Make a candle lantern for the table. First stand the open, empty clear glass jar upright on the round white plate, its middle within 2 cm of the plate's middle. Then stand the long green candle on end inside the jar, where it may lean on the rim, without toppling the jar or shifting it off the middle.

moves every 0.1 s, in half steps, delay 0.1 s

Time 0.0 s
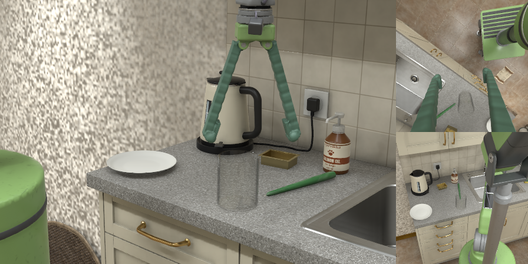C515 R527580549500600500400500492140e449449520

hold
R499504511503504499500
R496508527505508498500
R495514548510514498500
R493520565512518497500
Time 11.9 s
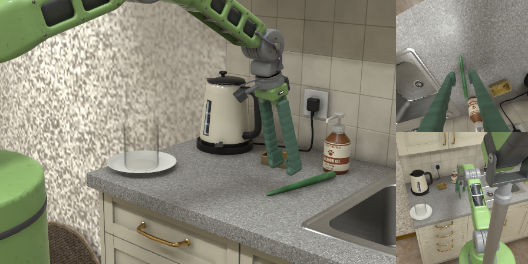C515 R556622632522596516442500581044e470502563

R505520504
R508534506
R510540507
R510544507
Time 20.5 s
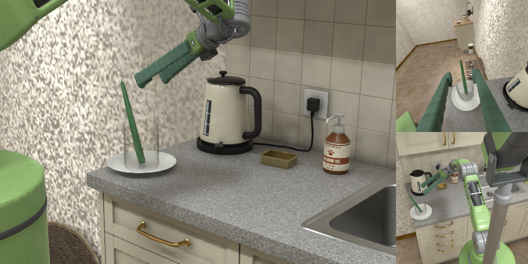C515 R469573670437555554566501575070e459486564

hold
hold
R500500500
hold
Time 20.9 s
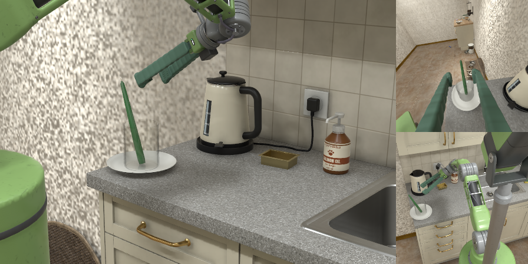C515 R469573671437555554565501576070e460486564

hold
hold
hold
hold
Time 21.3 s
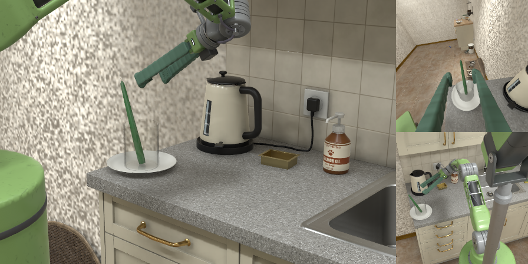C515 R469573670437555554565501576070e460486564

done
